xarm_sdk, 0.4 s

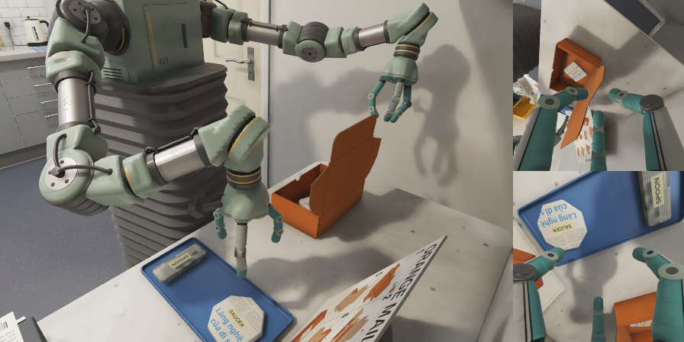R 486 -279 110, 0 1 -100, -38 93 1, 110, tips 0 -63 147, 55 32 147, -54 31 147. L 649 203 253, -9 -33 -94, 70 65 -29, 37, tips 0 26 146, 23 -13 147, -23 -13 147. Base. Camera 727 -672 538, -42 76 -49, 88 48 -1
right.set_servo_cartesian([486.2, -278.7, 109.7, 179.7, 0.0, -157.8])
right.set_gripper_position(657)
right.move_thumb(0.0, -62.9, 146.6)
right.move_index(54.8, 31.6, 146.5)
right.move_middle(-54.3, 31.1, 146.9)
left.set_servo_cartesian([649.4, 202.9, 252.8, -162.6, 10.0, 136.2])
left.set_gripper_position(221)
left.move_thumb(0.0, 26.4, 146.2)
left.move_index(22.7, -13.0, 146.7)
left.move_middle(-23.2, -13.3, 146.6)
base.move(0.0, 0.0, 0.0)

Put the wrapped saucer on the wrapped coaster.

right.set_servo_cartesian([515.1, -370.5, 84.9, 180.0, -0.2, -147.7])
right.set_gripper_position(656)
right.move_thumb(0.0, -63.4, 146.6)
right.move_index(54.4, 31.5, 146.5)
right.move_middle(-54.2, 31.1, 147.0)
left.set_servo_cartesian([649.4, 202.6, 252.6, -162.7, 10.0, 136.2])
left.set_gripper_position(224)
left.move_thumb(0.0, 26.6, 146.3)
left.move_index(23.0, -13.3, 146.8)
left.move_middle(-23.6, -13.4, 146.7)
base.move(0.1, 0.0, 0.0)
